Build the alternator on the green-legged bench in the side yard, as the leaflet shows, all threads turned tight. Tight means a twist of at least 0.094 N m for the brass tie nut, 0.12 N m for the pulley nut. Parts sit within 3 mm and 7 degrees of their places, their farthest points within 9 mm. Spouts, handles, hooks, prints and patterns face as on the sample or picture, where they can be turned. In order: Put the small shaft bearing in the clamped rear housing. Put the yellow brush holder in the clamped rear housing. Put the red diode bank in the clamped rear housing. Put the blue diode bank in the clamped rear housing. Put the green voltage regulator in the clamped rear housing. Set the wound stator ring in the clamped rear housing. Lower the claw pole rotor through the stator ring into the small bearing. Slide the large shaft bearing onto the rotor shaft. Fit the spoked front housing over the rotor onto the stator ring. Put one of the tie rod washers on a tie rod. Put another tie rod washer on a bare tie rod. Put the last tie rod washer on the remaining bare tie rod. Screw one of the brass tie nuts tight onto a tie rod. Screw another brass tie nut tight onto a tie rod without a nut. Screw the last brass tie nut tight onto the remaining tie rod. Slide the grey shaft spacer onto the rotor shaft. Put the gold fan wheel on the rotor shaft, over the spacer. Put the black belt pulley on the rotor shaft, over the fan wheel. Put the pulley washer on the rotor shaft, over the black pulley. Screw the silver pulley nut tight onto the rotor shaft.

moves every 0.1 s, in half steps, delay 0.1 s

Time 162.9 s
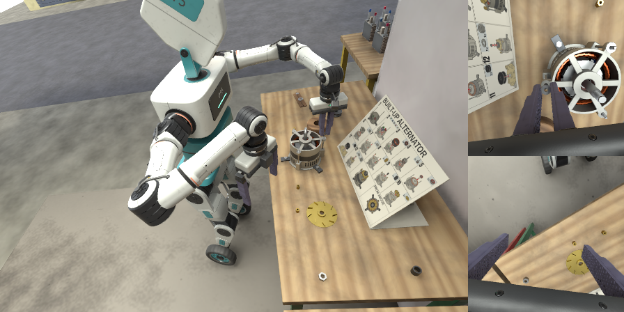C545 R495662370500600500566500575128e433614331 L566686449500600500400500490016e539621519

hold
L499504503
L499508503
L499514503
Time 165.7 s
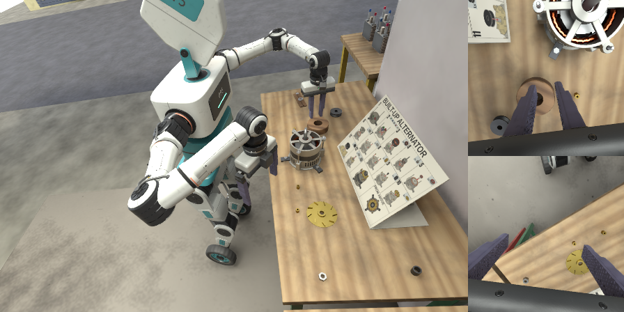C545 R495662370500600500566500575128e433614331 L565688483501600500400501491032e532624554

L497518603
L495520604
L495520604
L496518602
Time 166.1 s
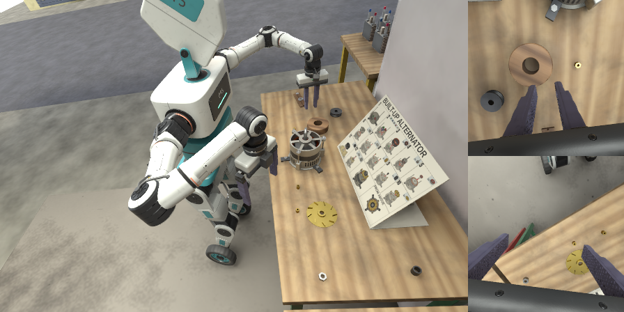C545 R495662370500600500566500575128e433614331 L564692506501600499400501491032e522626571

L496520602
L497522603
L499522602
L497522600
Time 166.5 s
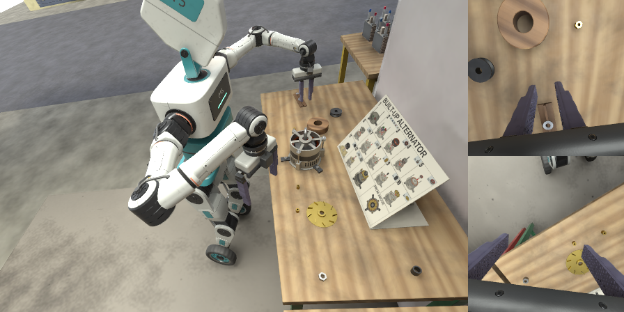C545 R495662370500600500566500575128e433614331 L563697531500600500400500491032e509628584

L496524602
L496526602
L496528602
L497530600
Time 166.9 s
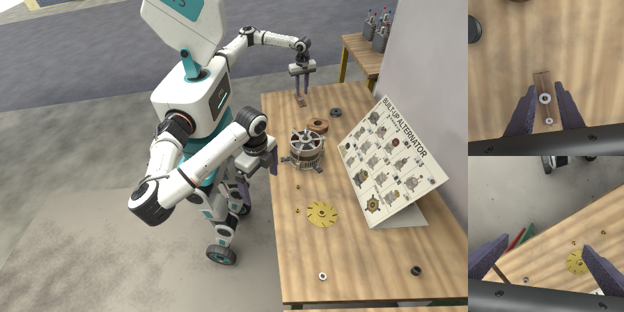C545 R495662370500600500566500575128e433614331 L562702551500600500400500491032e497629591

L498532598
L498534580
L498534554
L498524530
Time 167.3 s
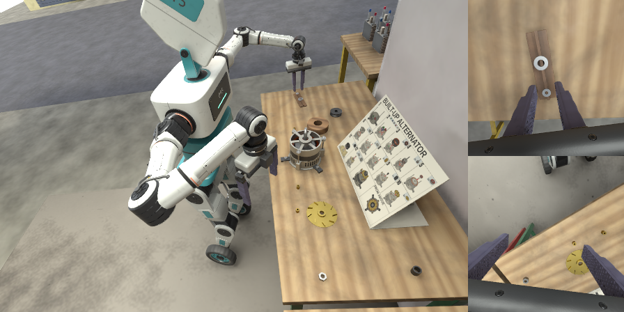C545 R495662370500600500566500575128e433614331 L561709575500600499400500491032e490630595

L499510510
hold
L500500500
hold
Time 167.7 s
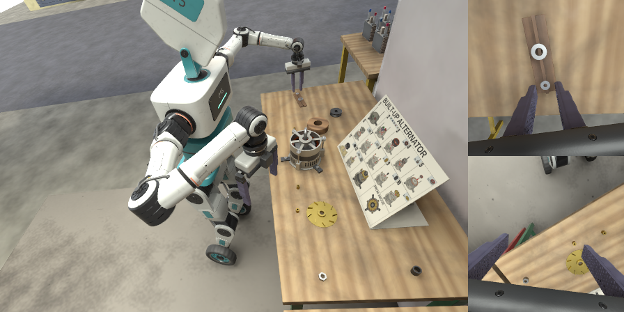C545 R495662370500600500566500575128e433614331 L561713578500600500400500491032e489630595

L502508499
L502522499501498502500
L502526499
L502522499
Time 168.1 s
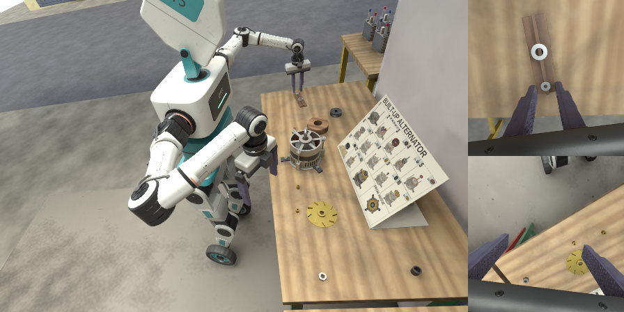C545 R495662370500600500566500575128e433614331 L561715579500600500401500490032e490630594

L500512500
L500504500
hold
L500500500500500500468
hold
